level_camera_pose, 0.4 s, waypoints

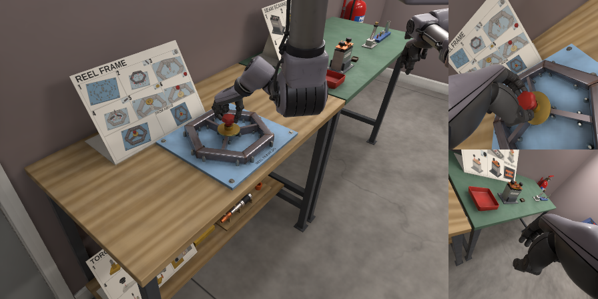R 675 500 1131, 0 100 0, 18 0 98, 36, tips 15 21 124, 23 73 125, 5 73 126, -11 40 66, -27 38 59. L 19 601 945, 0 100 -1, 86 -1 -50, 38, tips 15 -20 124, 23 -73 125, 5 -72 125, -12 -41 57, -27 -39 53. Base. Camera 1546, 0 62 79, 100 -1 0
R669625533500600500518500598036t500500500i500500500m500500500r500500500l500500500 L505650486500600499586499450038t500500500i500500500m500500500r500500500l500500500 B500500500

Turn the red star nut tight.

Ri499500500 L505651486500600500523500403023t504462487i498520495m500519493l500499498
